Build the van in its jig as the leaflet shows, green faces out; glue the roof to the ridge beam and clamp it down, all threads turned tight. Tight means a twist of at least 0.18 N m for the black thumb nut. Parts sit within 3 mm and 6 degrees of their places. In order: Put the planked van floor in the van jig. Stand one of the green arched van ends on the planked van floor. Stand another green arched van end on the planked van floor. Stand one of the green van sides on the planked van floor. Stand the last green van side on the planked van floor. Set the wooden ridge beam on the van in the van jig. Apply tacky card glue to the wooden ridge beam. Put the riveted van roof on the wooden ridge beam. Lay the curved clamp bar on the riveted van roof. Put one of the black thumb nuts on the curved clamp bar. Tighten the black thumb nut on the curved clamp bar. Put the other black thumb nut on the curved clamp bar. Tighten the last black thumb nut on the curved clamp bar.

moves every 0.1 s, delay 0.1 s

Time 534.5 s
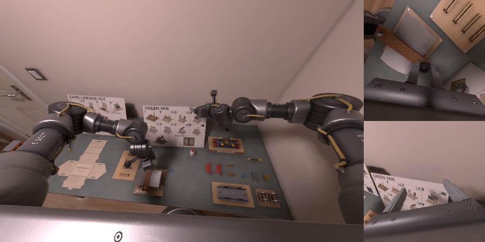C550 R523624381467550580592500539094e610570315 L453679315500600500474500597024e399584322

L501500499500564500500
L501499498500564500500e504491505
L501499498500564500500
L501499498500564500500
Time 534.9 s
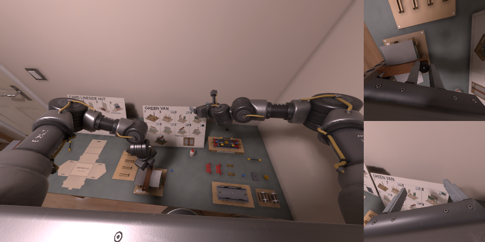C550 R523624381467550580592500539094e610570315 L453679315500600500560500580024e400581323

L501499497500564500500e504491504
L500499497500563500500
L500499497500564500500
L499499497500564500500e505491504
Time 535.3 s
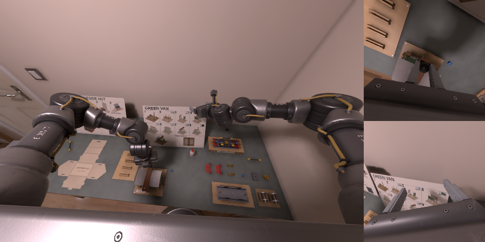C550 R523624381467550580592500539094e610570315 L454679315500600501600500504024e402578325

L499499497500565500500
L499499499500565500500
L500499500500565500500
L501499500500565500500e501500500
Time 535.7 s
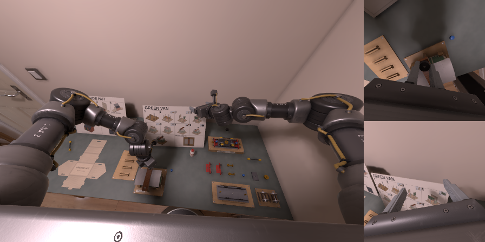C550 R523623381467550580592500539094e610570315 L453678314501600500566500425024e404574327

L501499500500565500500
L501500499500565500500
L501500498500564500500e500503499
L500500498500561500500
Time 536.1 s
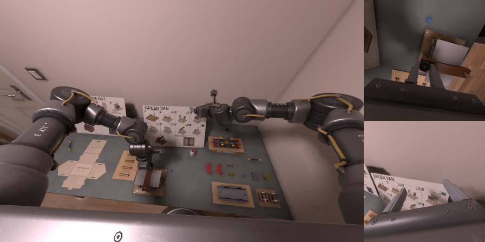C550 R523623381467550580592500539094e610570315 L454678315501600500482500402024e405573327

L500500498500540500500
L499500499500518500500
hold
L499500499
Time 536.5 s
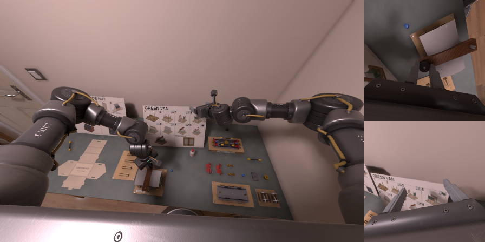C550 R523624381467550580592500539094e610570315 L454679314501600500431501427025e404574327

hold
L499500499500509500500
L499500499500526500500
L499500499500530500500
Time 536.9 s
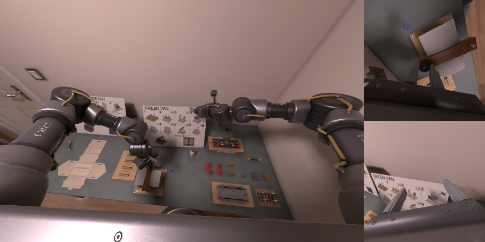C550 R523624381467550580592500539094e610570315 L454679315501600500428501431025e404574327

L499500499500518501500
hold
L500500498
hold
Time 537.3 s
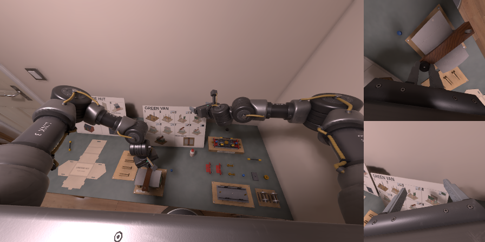C550 R523624381467550580592500539094e610570315 L454679315500600500413501451024e405573327

L500500498500502500513
hold
hold
hold
hold
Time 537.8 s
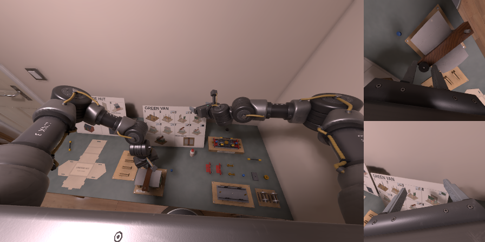C550 R523623381467550580592500539094e610570315 L454679314500600500412501452037e405573327

hold
R502501501500500500460 L500498500
R515504504497503499460 L500491500
R532509508494507498460 L501482501499498500500
R548516512492510497467 L505471507496491498500
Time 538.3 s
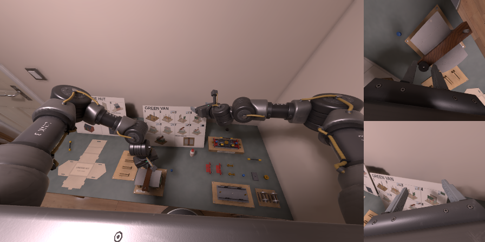C550 R525624382468552579593500537079e611570315 L454677314500600500412501453037e405572327

R558526514490512497500e514496492 L510464516493483496500
R561532515489512497500 L516464525490474492500
R559536516489512497500 L521466532488467489500
R558540515489512498500 L523469536488463486500
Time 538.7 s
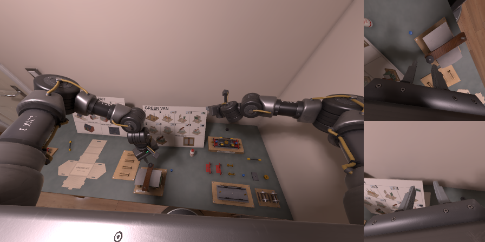C550 R546633387482563576597500523046e616568312 L457664320507599492424500435037e401562327

R555542514489512499500 L523471537490463484500e478495491
R552544512490511499500 L523473537493464484500
R549547511490511499500 L523474537495465483500
R545552510491510499500 L523475537497466483500
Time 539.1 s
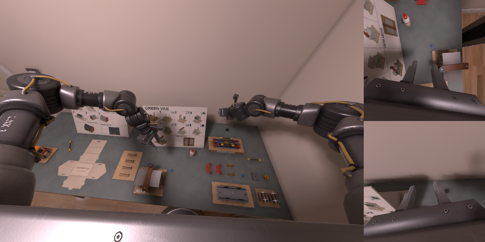C550 R569651393495574567600500507046e618574309 L467652335533594489467500406037e392560323

R540554509492509500500 L521476538499466483500
R532559507494507500500 L520477538501467484500
R525560506496505500500 L519477538503467484500
R515552503497503500500 L518477537505468485500
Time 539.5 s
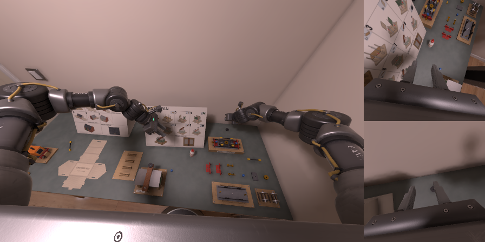C550 R586674397503582558600500494046e611584310 L476642351555583508515500401037e385564319

R508539501 L516478537506468485500
R502524501 L516478536508469486500e504514500
R500512500 L514479535509470488500
L514480534510471490500
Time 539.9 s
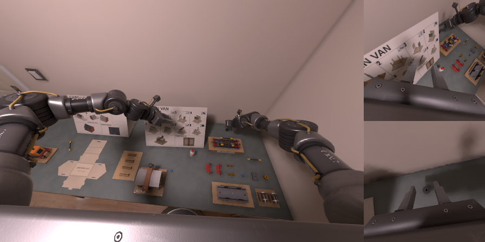C550 R591691398505583555600500491046e601596311 L482633366560569541557499418037e383570317

R500501500 L513481533511471491500
L511484528510475493500
L507487521508481495500
L503493511505489498500
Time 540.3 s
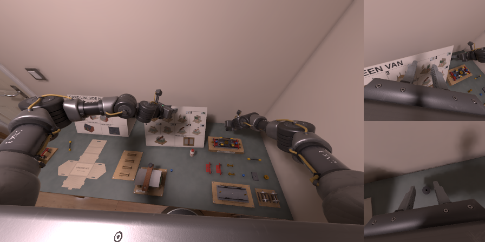C550 R590692398505583555600500491046e600596311 L487625380546554571584499446037e391576320

hold
L500500500
hold
hold
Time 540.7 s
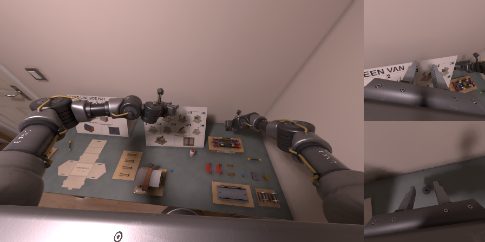C550 R590691398505583556600500491046e600596311 L488623383540550577589500454037e394578322

R500511497500501500500
R500521494
R499525495
R499520499
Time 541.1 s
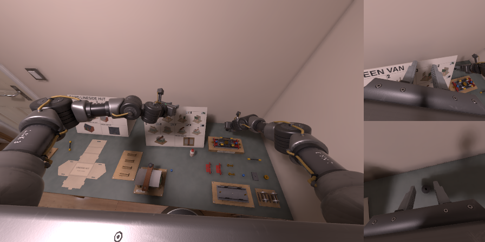C550 R590696397505583555600500490046e598599310 L488623383540550577589500454037e394578322

R499514500
R500509499500500500460
R500503500500500500460
R500501500500500500460
